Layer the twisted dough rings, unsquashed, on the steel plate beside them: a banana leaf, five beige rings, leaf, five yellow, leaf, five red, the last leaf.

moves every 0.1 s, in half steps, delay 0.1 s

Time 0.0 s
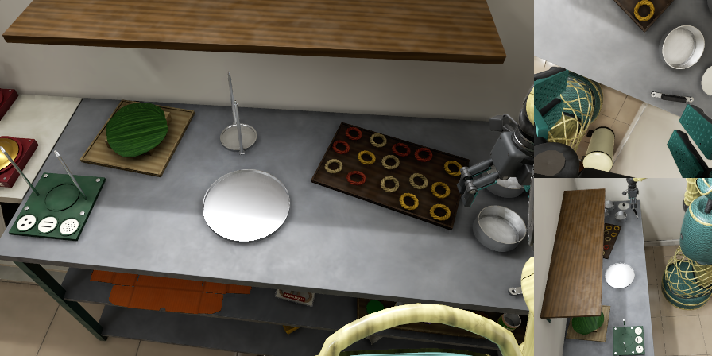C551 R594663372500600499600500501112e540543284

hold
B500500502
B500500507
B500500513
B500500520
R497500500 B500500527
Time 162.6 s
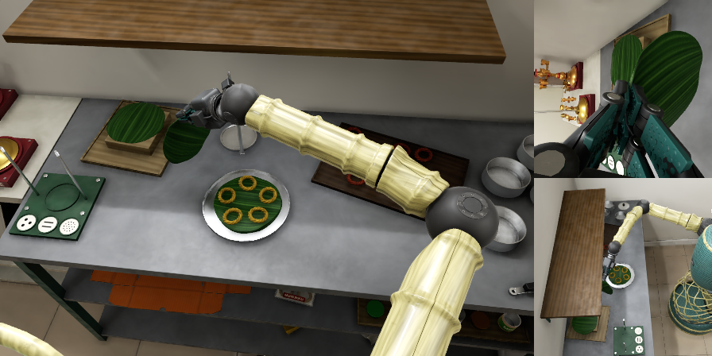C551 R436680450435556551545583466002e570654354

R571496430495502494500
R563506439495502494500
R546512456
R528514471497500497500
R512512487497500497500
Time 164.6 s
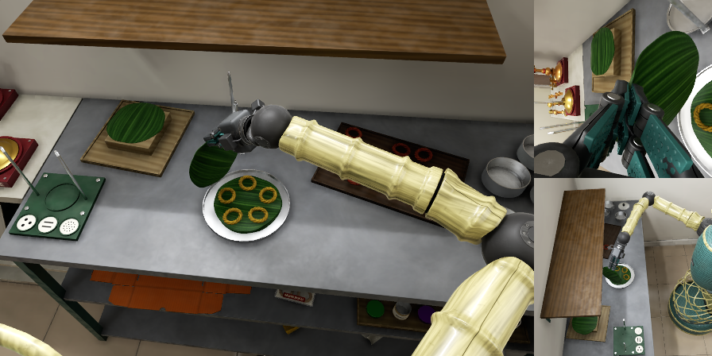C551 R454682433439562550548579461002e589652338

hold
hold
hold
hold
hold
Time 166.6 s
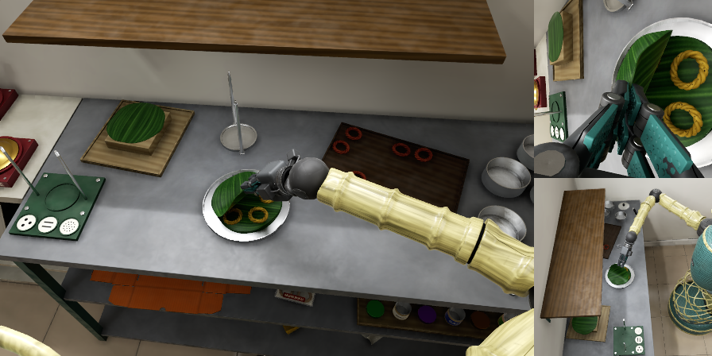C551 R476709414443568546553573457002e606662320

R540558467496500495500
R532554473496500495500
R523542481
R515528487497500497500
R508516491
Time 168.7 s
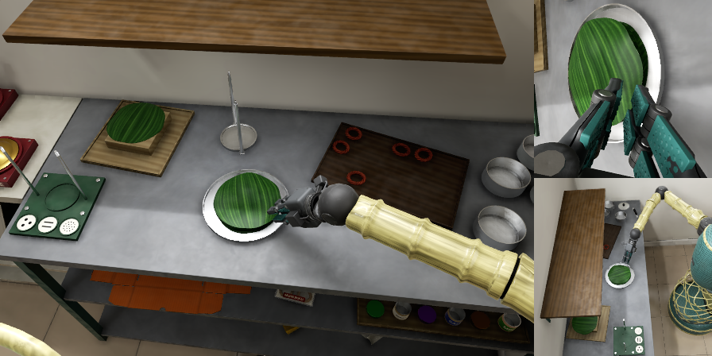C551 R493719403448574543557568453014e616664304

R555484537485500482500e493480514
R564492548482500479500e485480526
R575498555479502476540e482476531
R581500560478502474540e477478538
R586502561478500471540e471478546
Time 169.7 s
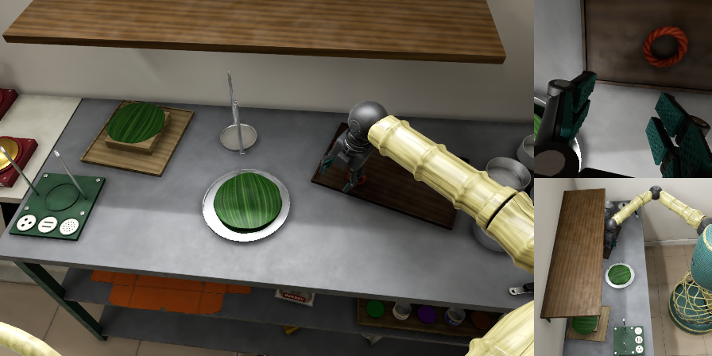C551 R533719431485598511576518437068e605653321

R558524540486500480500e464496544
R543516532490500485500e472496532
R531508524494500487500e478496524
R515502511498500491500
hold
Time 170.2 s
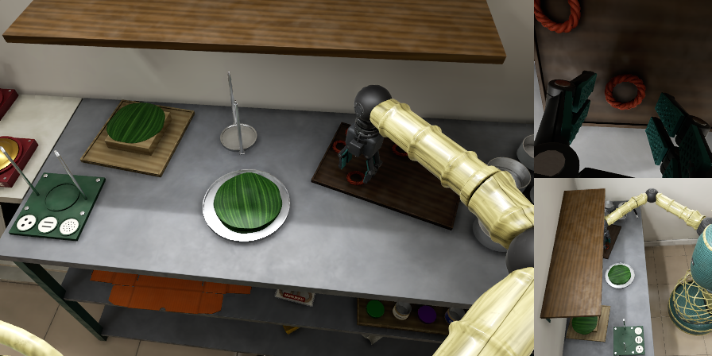C551 R546723440499600500577501436068e597651331

R500500500
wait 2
R497500500
R497500500
R496500501
hold
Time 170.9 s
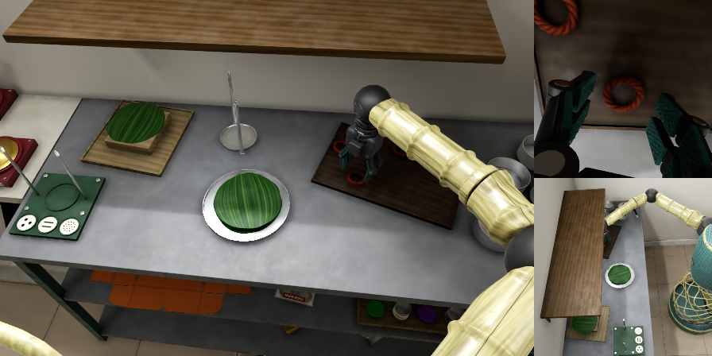C551 R546723440500600500577500436068e596651332

hold
hold
R500502494
R501508492
R500516494
R502526499
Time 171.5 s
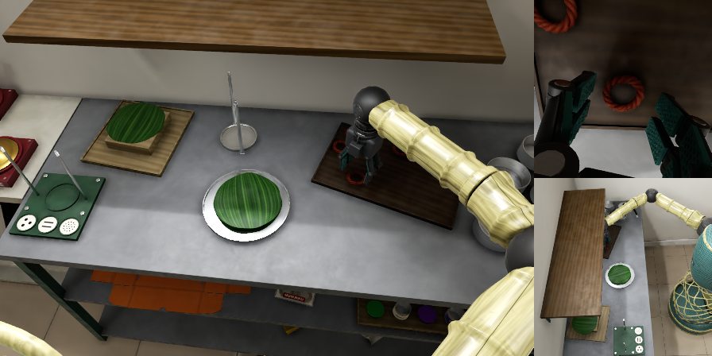C551 R546724440500600500577500436068e596651331

R500530500
R498528501500502500500
R497518500e500514503
R499510498
hold
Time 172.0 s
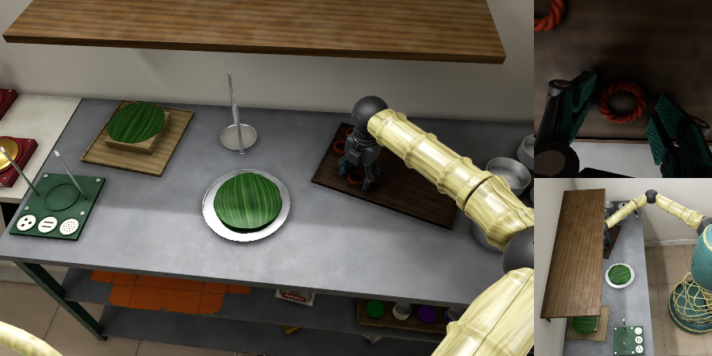C551 R546731439500600500576500435068e596654332

hold
R498498501500500500481
hold
hold
R499500498
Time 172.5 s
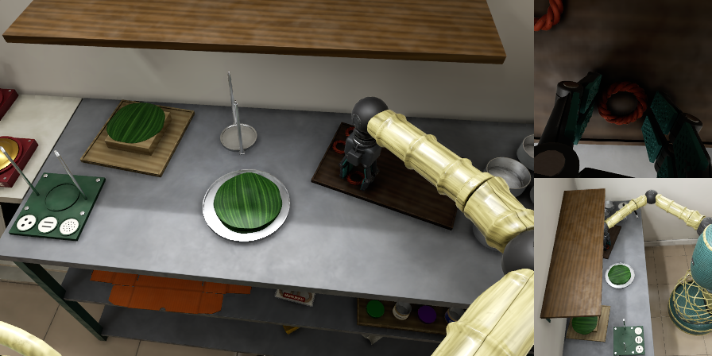C551 R546731440500600500576500435051e596655332

hold
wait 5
R500500500
hold
hold
hold
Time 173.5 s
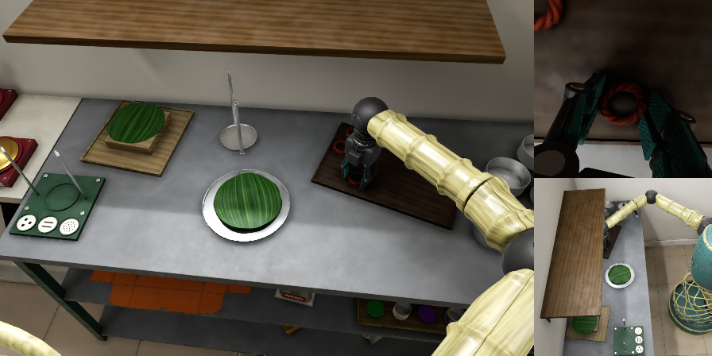C551 R546731439500600500576500435050e596655332

R500486500
R500472500
R496456498
R490450498e499480498
R473454499e492484506
R455468496e486490514
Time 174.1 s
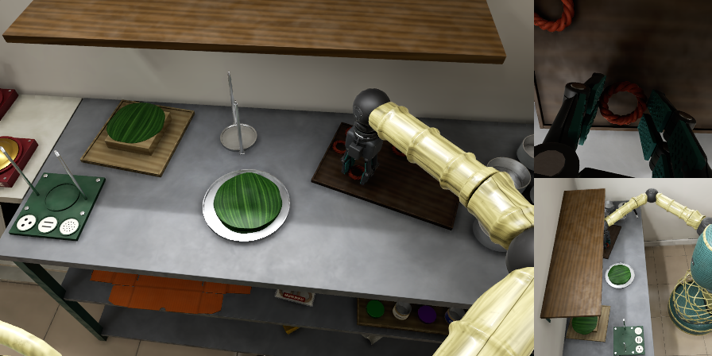C551 R545723439500600500576500435049e596651331

R434482496e480490520
R417492494e472494529
R401498494e464494535
R388500495e458490538
R384500493e452494543
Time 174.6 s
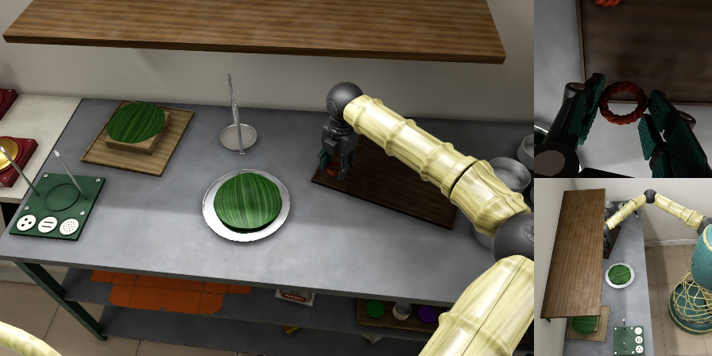C551 R527719438500600500576500435049e590648337

R384498493e449494542
R386500492e448494541
R384498493e442494543
R387498493e440496543
R391500492e440496540
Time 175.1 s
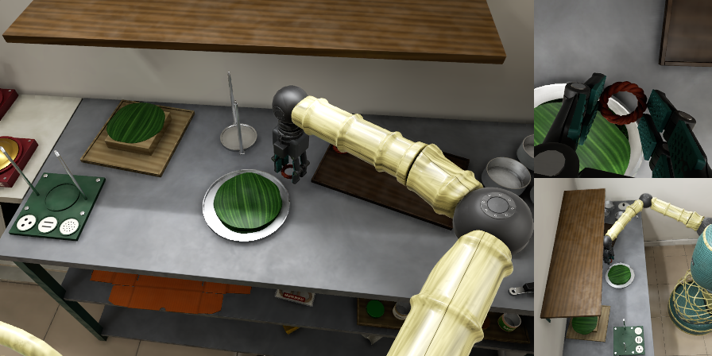C551 R496719437500600500576500435049e576646348

R403500493e444502536
R420500494e450502531
R439500496e461500522
R456500498
R477498498
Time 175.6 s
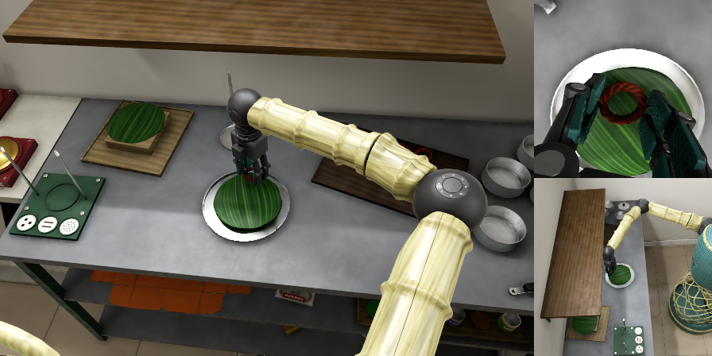C551 R472719435500600500576500435049e562646357

hold
hold
R500500500
hold
R497506500
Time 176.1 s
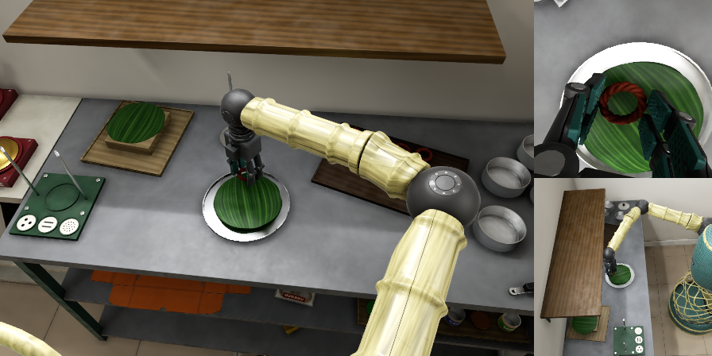C551 R469719435500600500576500435049e561646358

R499512498
R500524500
R500532500e498518504
R499528498e498518504
R499518498500500500512e500514503
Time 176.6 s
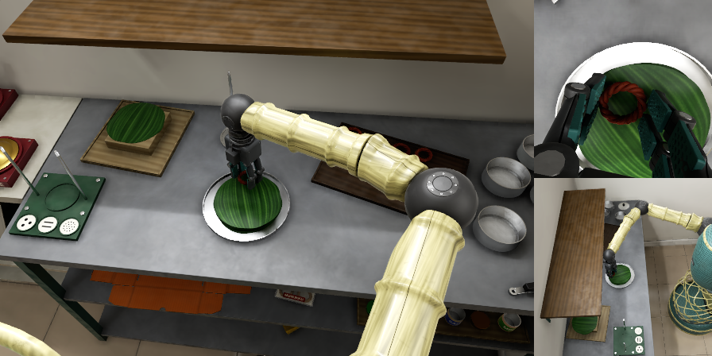C551 R469724435500600500576500435049e560648359

R500506500e498502501
Re498502501
hold
hold
hold
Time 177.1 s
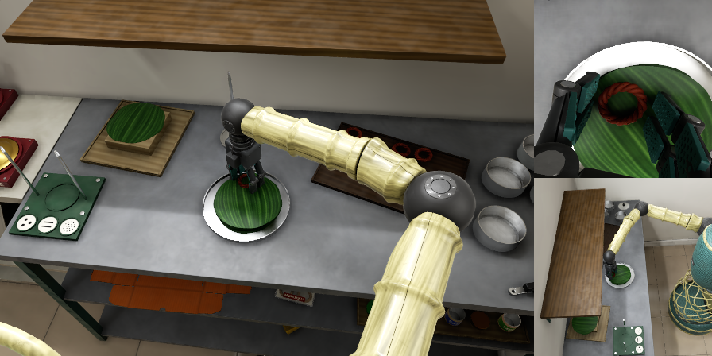C551 R469726435500600500576500435061e560650359

R499490498
R500478500
R503464500
R507460502
R522464505500502500500e512490493
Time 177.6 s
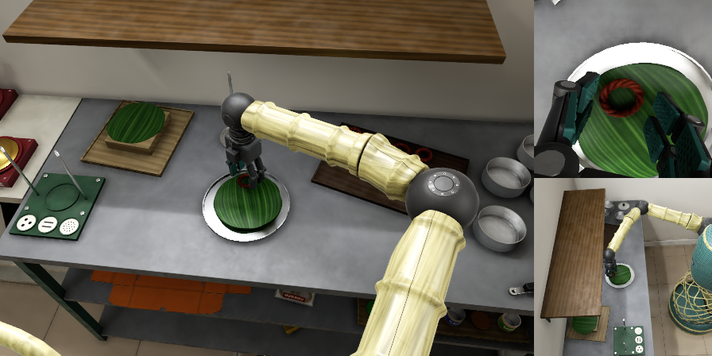C551 R469721435500600500576500435062e561647358

R540474511500504500500
R564486517500506500500
R581494521500508500500e537500479
R593500524500508500500e543506474
R604502527500510500500e545508473
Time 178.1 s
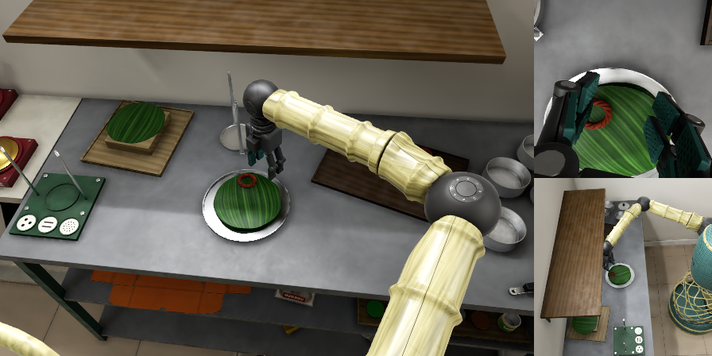C551 R485716439500600500573500431062e567645354

R610500528500510500500e543510474
R610498528499510498500e538508476
R610500528499510498500e533506477
R610500528500510500500e533504474
R608500526502510499500e529504478
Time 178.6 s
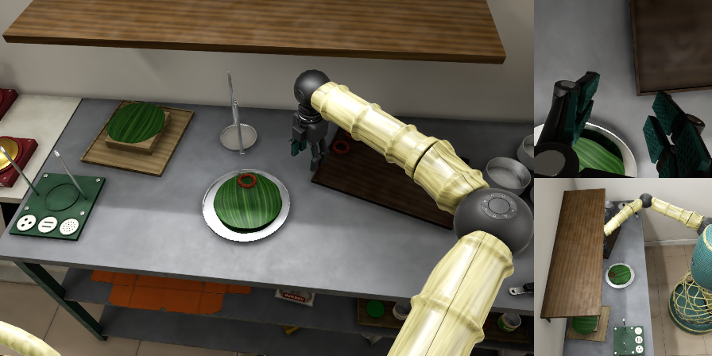C551 R514716447500600499566500425062e579647347

R610498528502512499500e526508481
R608496529502512499500e521508485
R608498529502510499503e517508489
R607500528502510499500e512506493
R607502528500510500500e508506494
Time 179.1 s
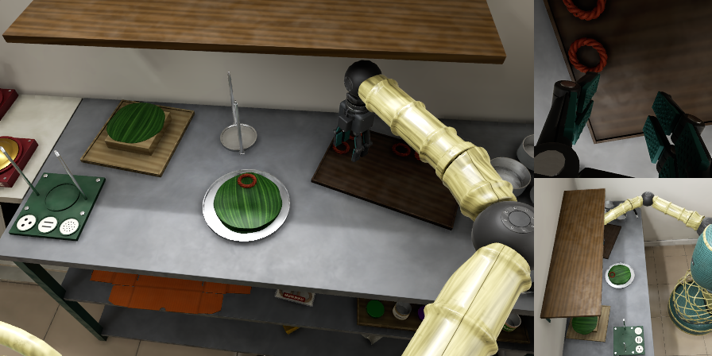C551 R544716454500600500558500419063e585649342

R607510528500510500500e503512500
R604518527500510497500e498514501
R592526522500508497500e497520505
R576526519502508499500
R557522515502506499500
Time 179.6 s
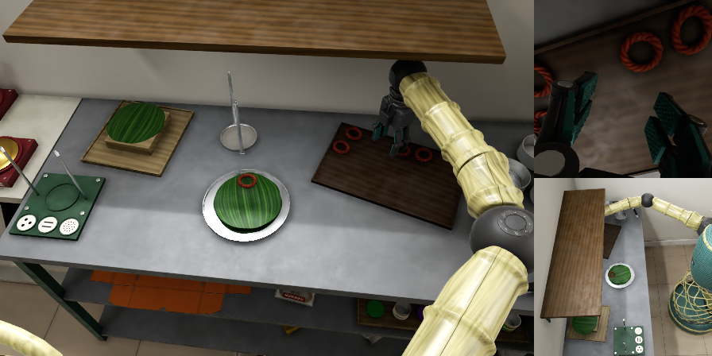C551 R572721461499600499551500414065e586653342

R537512510502504499500
R516504507
hold
hold
R499498498
